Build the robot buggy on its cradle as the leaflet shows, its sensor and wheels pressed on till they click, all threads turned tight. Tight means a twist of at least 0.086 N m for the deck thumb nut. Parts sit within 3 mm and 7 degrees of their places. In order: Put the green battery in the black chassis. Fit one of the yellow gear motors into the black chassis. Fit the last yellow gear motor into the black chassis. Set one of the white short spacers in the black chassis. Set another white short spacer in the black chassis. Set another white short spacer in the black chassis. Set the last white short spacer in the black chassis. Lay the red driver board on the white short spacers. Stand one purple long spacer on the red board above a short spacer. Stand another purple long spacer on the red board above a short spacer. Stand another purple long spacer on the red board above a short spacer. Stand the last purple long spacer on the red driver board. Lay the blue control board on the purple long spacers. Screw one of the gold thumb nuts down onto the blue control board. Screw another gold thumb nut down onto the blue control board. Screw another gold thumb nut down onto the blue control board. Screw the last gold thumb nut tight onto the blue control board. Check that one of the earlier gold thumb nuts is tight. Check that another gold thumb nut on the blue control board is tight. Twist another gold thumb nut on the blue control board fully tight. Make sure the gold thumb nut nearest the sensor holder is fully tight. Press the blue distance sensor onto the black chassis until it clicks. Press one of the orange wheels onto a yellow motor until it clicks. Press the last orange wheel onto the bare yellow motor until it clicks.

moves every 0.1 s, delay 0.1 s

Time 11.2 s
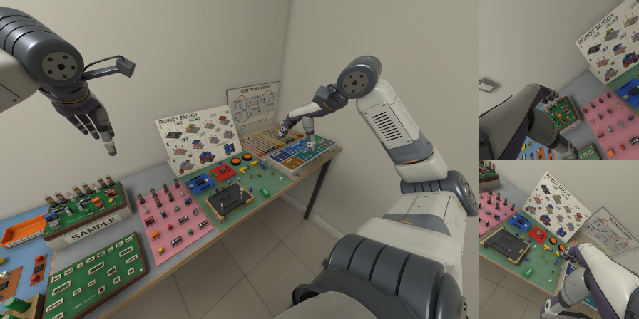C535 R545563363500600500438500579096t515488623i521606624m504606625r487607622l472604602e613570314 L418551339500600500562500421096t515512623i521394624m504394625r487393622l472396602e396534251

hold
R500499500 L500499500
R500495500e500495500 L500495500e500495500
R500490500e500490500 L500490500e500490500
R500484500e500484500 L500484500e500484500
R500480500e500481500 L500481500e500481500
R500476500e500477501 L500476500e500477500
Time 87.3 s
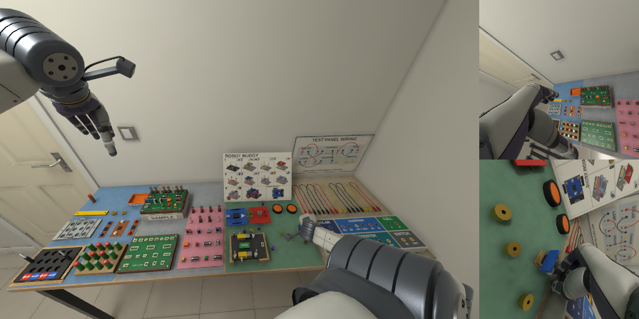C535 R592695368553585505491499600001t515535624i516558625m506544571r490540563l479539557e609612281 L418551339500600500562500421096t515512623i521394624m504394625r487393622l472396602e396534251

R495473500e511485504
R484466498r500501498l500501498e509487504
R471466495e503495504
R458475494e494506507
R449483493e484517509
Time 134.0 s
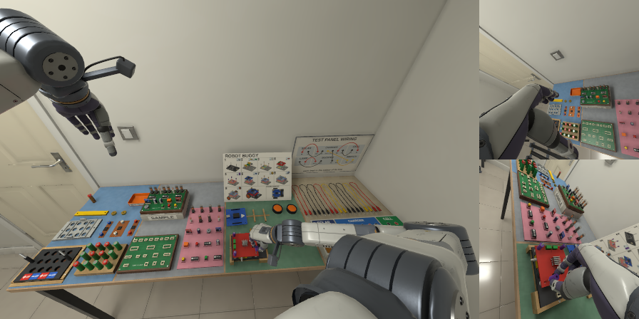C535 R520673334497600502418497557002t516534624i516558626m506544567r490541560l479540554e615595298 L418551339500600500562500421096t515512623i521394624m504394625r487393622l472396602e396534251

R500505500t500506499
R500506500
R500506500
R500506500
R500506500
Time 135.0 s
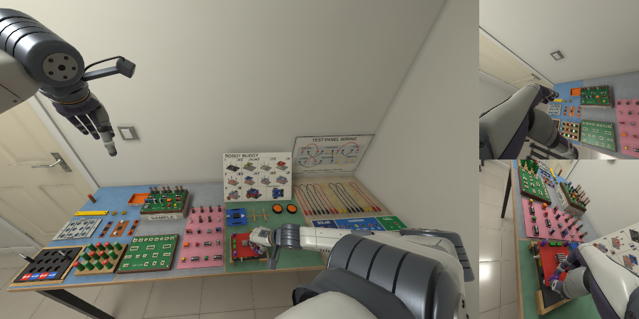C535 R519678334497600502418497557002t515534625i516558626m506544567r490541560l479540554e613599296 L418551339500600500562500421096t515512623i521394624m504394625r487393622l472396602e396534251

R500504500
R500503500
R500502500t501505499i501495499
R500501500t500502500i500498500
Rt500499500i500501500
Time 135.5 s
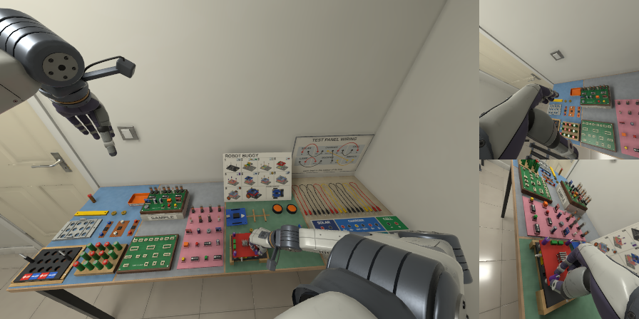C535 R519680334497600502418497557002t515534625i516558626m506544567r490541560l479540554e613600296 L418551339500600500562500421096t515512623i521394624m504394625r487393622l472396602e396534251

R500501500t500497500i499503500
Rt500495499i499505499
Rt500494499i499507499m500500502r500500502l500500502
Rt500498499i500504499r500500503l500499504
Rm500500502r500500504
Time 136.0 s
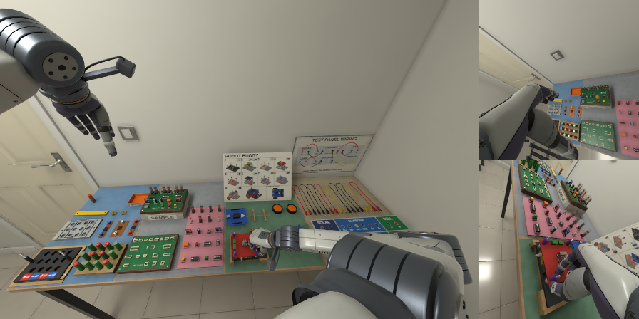C535 R519680334497600502418497557010t515529624i515564626m506544568r490541561l478540555e613600296 L418552339500600500562500421096t515512623i521394624m504394625r487393622l472396602e396534251

Rt500501500m500500502r500500502l501499503
Rm500500502r500500502l500500502
Rm500500502r500500502
Rm500500502l500500501
Rm500500502
Rm500500502
R500494500500502500500m500500502
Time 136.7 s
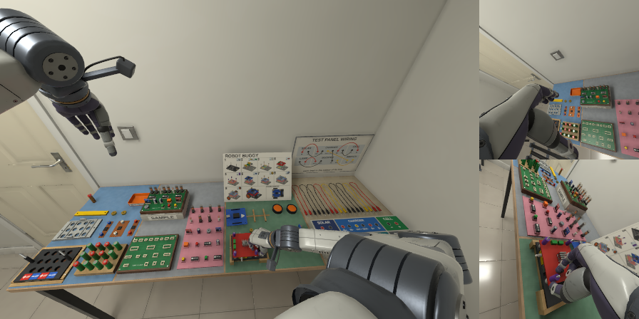C535 R519680334497600502418497557010t515529624i516565625m506544573r490541566l479539560e613600296 L418551339500600500562500421096t515512623i521394624m504394625r487393622l472396602e396534251

R499482501500504500500
R497476507500507500500t500493500i500507500
R493479517499510500500
R488487528499514500500t500494500i499506500
R484498537499517499500
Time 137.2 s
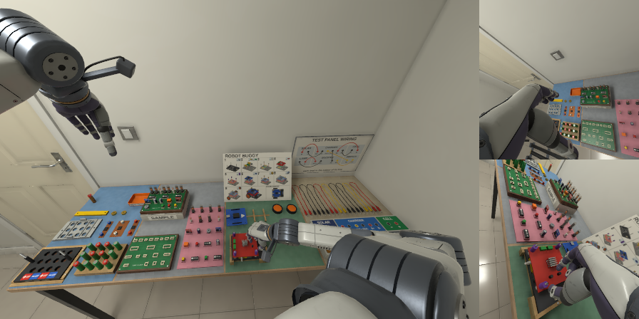C535 R517671340497600501427497568020t515523624i515571625m506544574r490541566l479539560e611602296 L418551339500600500562500421096t515512623i521394624m504394625r487393622l472396602e396534251

R482506542500518499500
R481509545500518500500
R481510545500518500500
R480511545500518499500
R481511545500518499500
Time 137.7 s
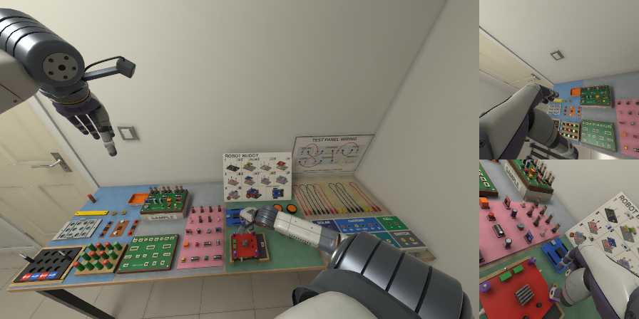C535 R507676363499600501452499588021t515522624i515572625m507544574r490541566l479539560e591622299 L418551339500600500562500421096t515512623i521394624m504394625r487393622l472396602e396534251

R481511545500518500500
R482512543500518500500
R483513540500517499500
R486513532500514499500
R491512521501510499500
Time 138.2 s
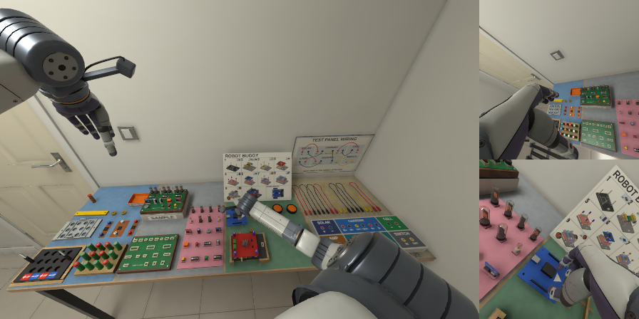C535 R497682383500600499480500598021t515522624i515572625m507544574r490541566l479539560e567631306 L418552339500600500562500421096t515512623i521394624m504394625r487393622l472396602e396534251

R496510511501506500500
hold
hold
hold
hold
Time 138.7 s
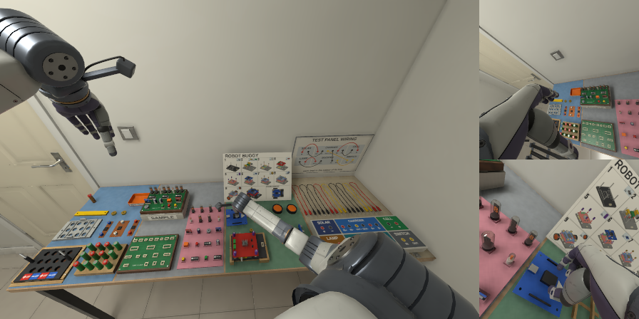C535 R496685386499600500486500599021t515522624i515572625m507544574r490541566l479539560e563632307 L418551339500600500562500421096t515512623i521394624m504394625r487393622l472396602e396534251

R500506502
R499513503500501499500
R499516502
R499515500t500505500i500495500
R500511500e500500501
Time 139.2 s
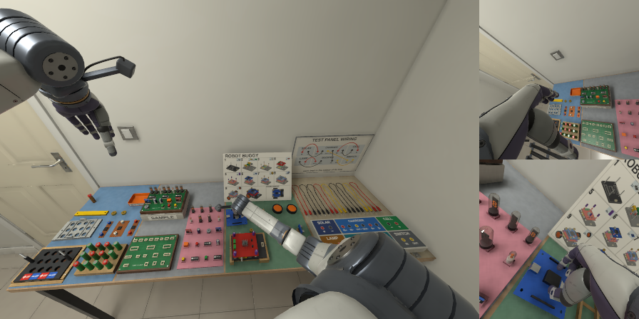C535 R496690387500600500486500599020t515523624i515571625m507544574r490541566l479539560e560632306 L418552339500600500562500421096t515512623i521394624m504394625r487393622l472396602e396534251

R500506500t500505500i500495500
R501502500t500504500i500495500
Rt500504500i500495500
Rt500500499i500498500
Rt500506498i501493498m500500499r500500499l500500499
Rt501513497i502487496m500500497r500500497l501500497
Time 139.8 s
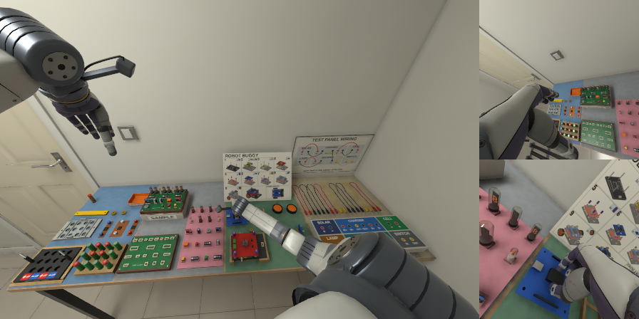C535 R496692387500600500486500599012t515527624i515565626m507544574r490541565l478539559e561632307 L418551339500600500562500421096t515512623i521394624m504394625r487393622l472396602e396534251

Rt502517496i503484495
Rm500500497r499500497l501501497
R500493500t501517495i502484495m500500497r499500497l501500497
R500481500m500500497l500500498
R500468498m500500497r500501497l500500498
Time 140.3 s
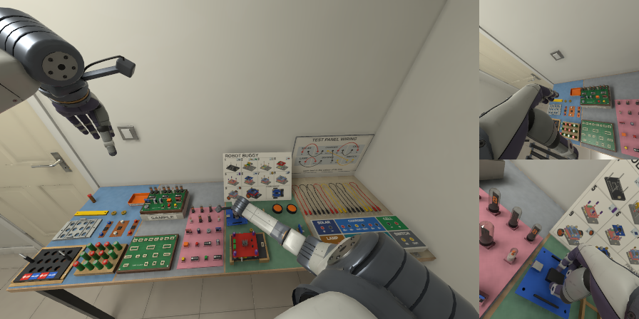C535 R496688387500600500486500599010t515529624i515564625m507544569r490541561l479539555e561632307 L418551339500600500562500421096t515512623i521394624m504394625r487393622l472396602e396534251

R501458493
R504458483m500500497r500501497l500501498
R507466472500501500500
R509479460m500500497r500501498l500501498
R511489453499502500500
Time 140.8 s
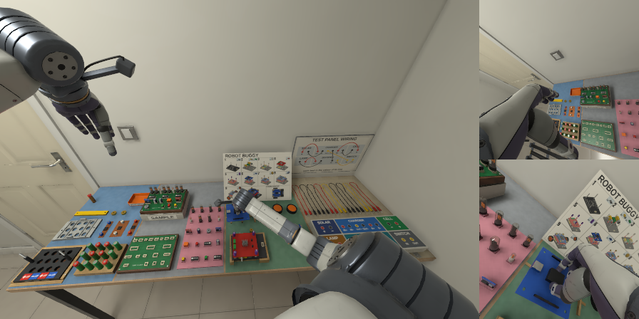C535 R499671376500600501487499599010t515529624i515564625m507544565r490542557l478541552e570631303 L418551339500600500562500421096t515512623i521394624m504394625r487393622l472396602e396534251

R512494451e524502474
R511496450500502500500m500501499r500501499l500501499e523501473
R511498450500502500500e521501472
R511500452499502500500e518501471
R509503461499502499500e514500475
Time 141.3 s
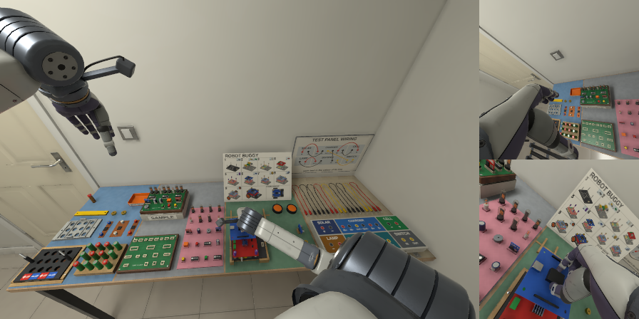C535 R505669351500600500491500600011t515529624i515564625m507545563r490543556l478542551e582632289 L418551339500600500562500421096t515512623i521394624m504394625r487393622l472396602e396534251

R506506474
R503507487
R501504494
R500501499
hold
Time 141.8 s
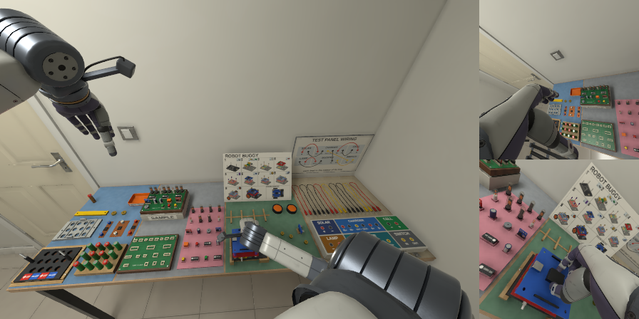C535 R507671343501600500492500600011t515529624i515564625m507545563r490543556l478542551e585632283 L418552339500600500562500421096t515512623i521394624m504394625r487393622l472396602e396534251

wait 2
R500500501500500501500
R500501502500500502500
hold
R500502501
R500503500
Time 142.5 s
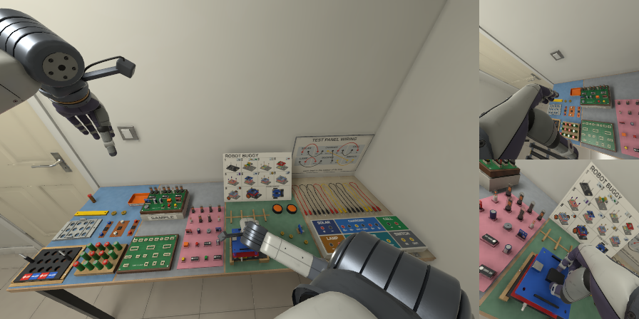C535 R507672344499600500492500600011t515529624i515564625m507545563r490543556l478542551e585632283 L418552339500600500562500421096t515512623i521394624m504394625r487393622l472396602e396534251

R500505500
R500505500
R500504500
R500503500
R500503500
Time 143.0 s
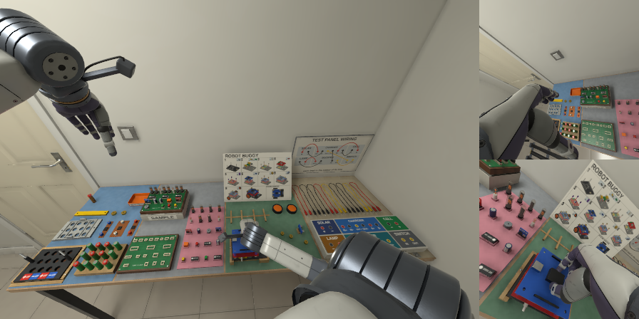C535 R507674344499600500492500600011t515529624i515564625m507545563r490543556l478542551e585632283 L418551339500600500562500421096t515512623i521394624m504394625r487393622l472396602e396534251

R499503500
R499503499
R500503500
R500503500t502513497i502487497
R500502500t501504499i501496499
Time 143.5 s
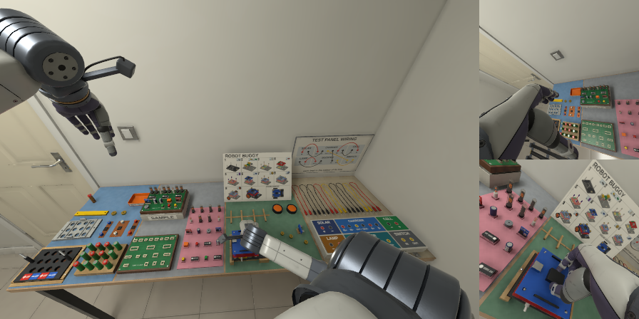C535 R507676344499600500492500600011t515529624i515564625m507545563r490543556l478542551e585632282 L418552339500600500562500421096t515512623i521394624m504394625r487393622l472396602e396534251

Rt500499500i500501500
Rt500497500i500503500
Rt500496500i500504500
hold
Rm500499502r500499502l500499501
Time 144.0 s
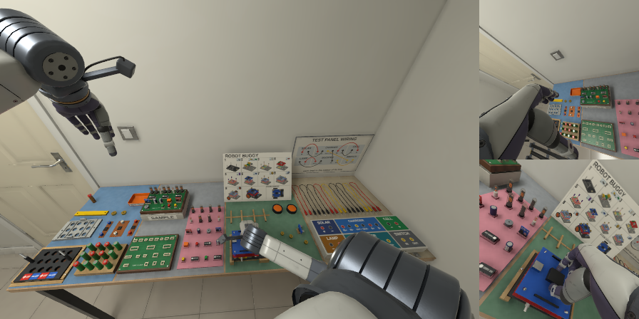C535 R507676344499600500492500600017t515525624i515569626m507545563r490543556l478542551e585632282 L418552339500600500562500421096t515512623i521394624m504394625r487393622l472396602e396534251

Rt500499500m500499505r500498504l501498504
Rm500499505
hold
Rr500500501l500500501
Rr500500501
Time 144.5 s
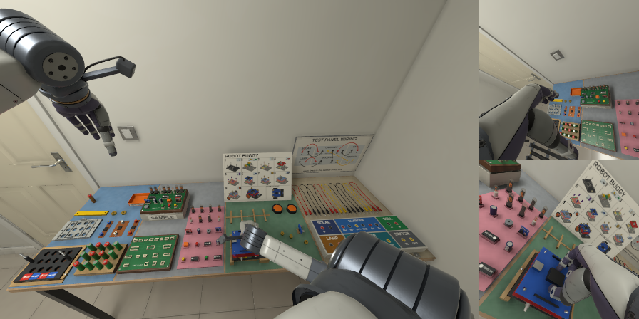C535 R507676344499600500492500600018t515524624i515570626m507544568r490541560l478540555e585632282 L418551339500600500562500421096t515512623i521394624m504394625r487393622l472396602e396534251

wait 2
R502491501
R506483502i500499500m499500506r500499505l501499505
R518485507500498500500t500505499i500494499m499500505l501499504
R532494512500496500500t500502500i500498500m500500505l500500504
R543503516500495500500t501506499i501494499m500500501l500500501e540471503
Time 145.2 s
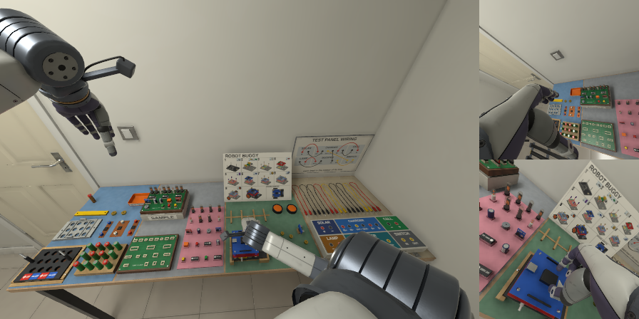C535 R512671346499600500490500600014t515526624i515567625m506543573r490540565l479539559e592628284 L418552339500600500562500421096t515512623i521394624m504394625r487393622l472396602e396534251

R548510517500495500500t500498500i500501500m500500501e541467501
R550513518500495500500t500499501e538465500
R549514518500495500500e533466499
R548514519501495499500e528467501
R548515518501495499500
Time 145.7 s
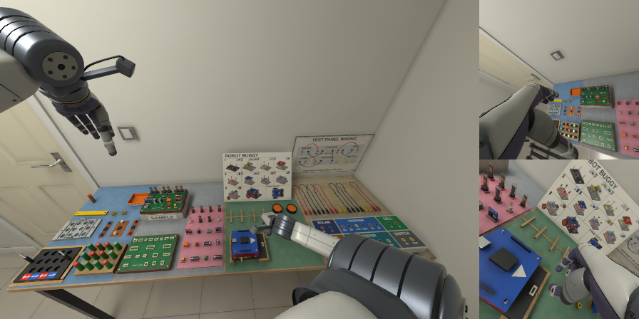C535 R536676355499600500481500598014t515526625i515567625m506543574r490540566l479539559e610610284 L418551339500600500562500421096t515512623i521394624m504394625r487393622l472396602e396534251

R546518517500495500500
R541522515500496500500
R527522511500497500500
R513519505
R505511502
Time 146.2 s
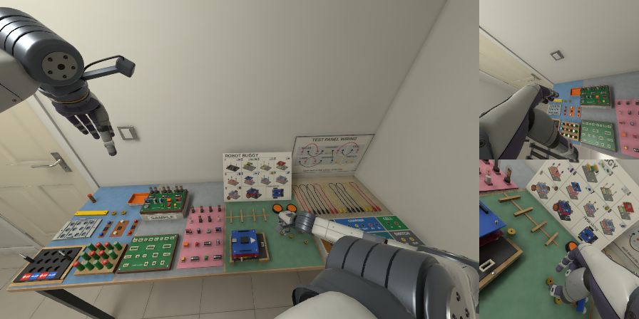C535 R555686363499600500474500597014t515526625i515567625m506543574r490540566l479539559e614602286 L418551339500600500562500421096t515512623i521394624m504394625r487393622l472396602e396534251

hold
hold
hold
hold
R499506500
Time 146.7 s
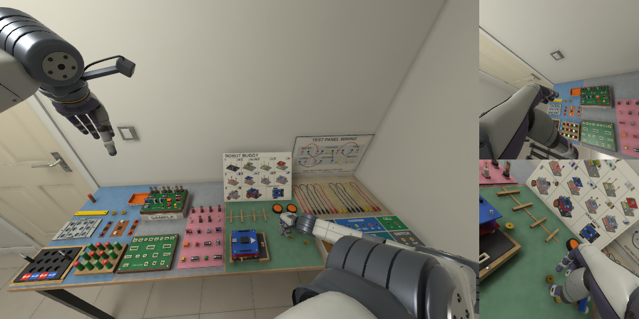C535 R556688363500600500474500597014t515526625i515567625m506543574r490540566l479539559e614603286 L418551339500600500562500421096t515512623i521394624m504394625r487393622l472396602e396534251

R499512501
R499515501
R500515501t500506499i500496500
R500511500
Rt500506500i500496500
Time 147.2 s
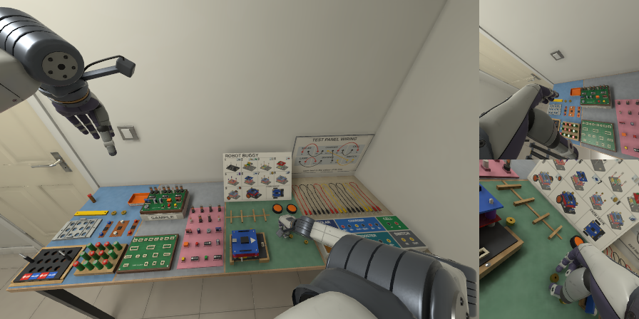C535 R556694363500600500474500597009t515530624i516565625m506543574r490540566l479539559e612607285 L418551339500600500562500421096t515512623i521394624m504394625r487393622l472396602e396534251

R500502500i500496500
Rt500503500i500496500
Rt500501499i500498499
Rt501506498i501495498m500500498r500500498l500501498
Rm500500497r500500497l501500497
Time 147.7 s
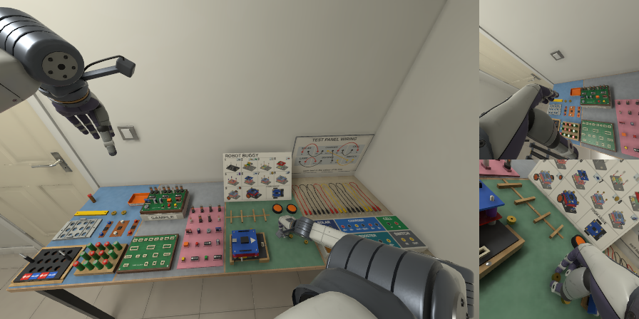C535 R556695363500600500474500597006t515532624i516562625m506543574r490540565l479539559e611608285 L418551339500600500562500421096t515512623i521394624m504394625r487393622l472396602e396534251

Rm500500497l501500497
Rm500500497r500500497l501500498
R499496499500498500500m500500497r500500497l500501498
R497488497500496500500m500500497
R490482492501492500500
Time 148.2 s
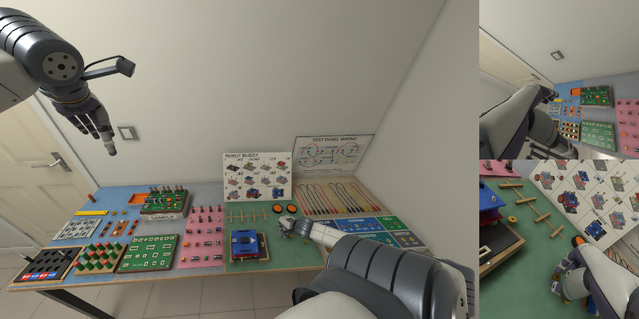C535 R555693363500600500471500596005t515533624i516561625m506544569r490540561l479540555e613606286 L418551339500600500562500421096t515512623i521394624m504394625r487393622l472396602e396534251

R479479483501487500500m500500498r500501499l500501499
R471479476500483500500e510478511
R467479474500481500500e508477515
R466481474500481501500
R466481474500481501500
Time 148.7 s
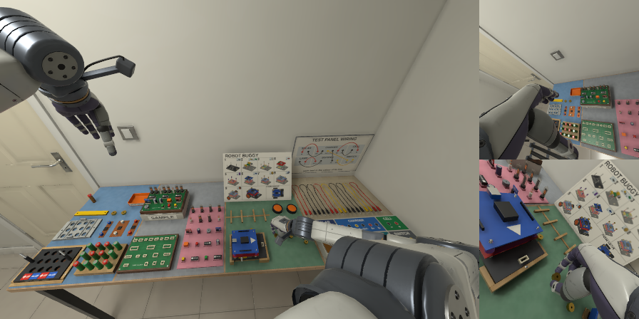C535 R541683352500600501445499584005t515533624i516562625m506544567r490541560l479541554e617596291 L418551339500600500562500421096t515512623i521394624m504394625r487393622l472396602e396534251

R466480473500480501500
R466480473500480501500
R467482473500481501500
R469485475500482500500
R474490480500484500500
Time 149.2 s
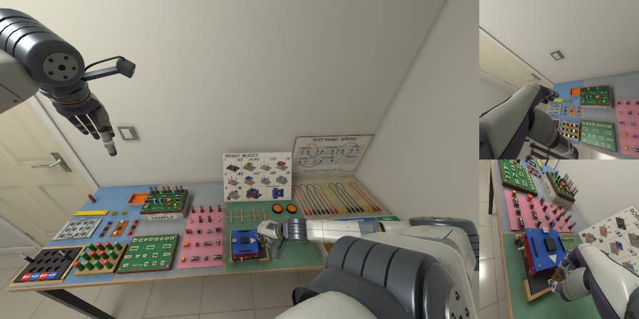C535 R524673337498600501420498560005t515533624i516562625m506544567r490541560l479541554e616589301 L418551339500600500562500421096t515512623i521394624m504394625r487393622l472396602e396534251

R483497487500487501500
R491502494500492501500
hold
hold
R501500499
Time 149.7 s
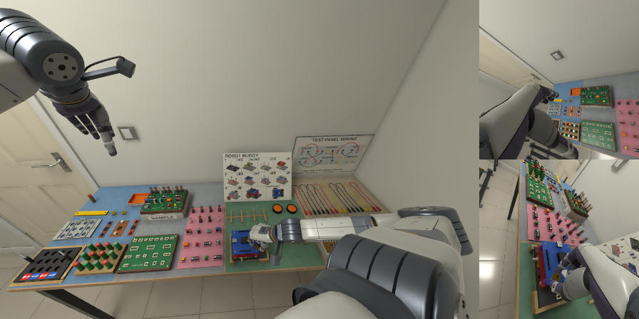C535 R519673334498600502413497550005t515533624i516562625m506544567r490541560l479541554e614589305 L418551339500600500562500421096t515512623i521394624m504394625r487393622l472396602e396534251

hold
hold
hold
R499502500499500500500
R499503500
R499503500
